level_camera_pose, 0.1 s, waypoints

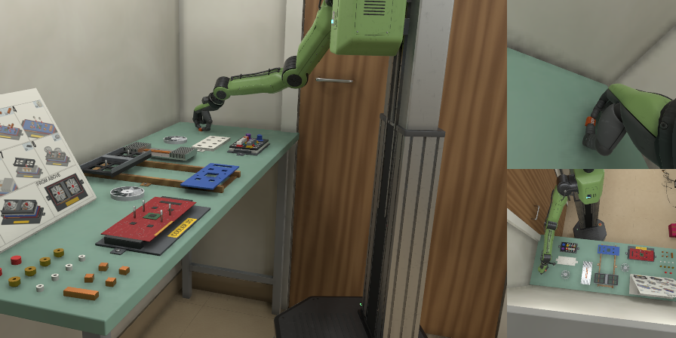R -191 453 2069, -4 99 11, -66 -11 75, 5, tips 18 32 107, 18 60 108, 7 44 69, -10 40 60. Base. Camera 454, 1 28 96, 100 -3 0
R452613767496599511434489575005t500500500i500500500m500500500r500500500 B500500500

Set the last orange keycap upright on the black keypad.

R452609767496599512435489575000t500506497i501492497m500500497r500501497
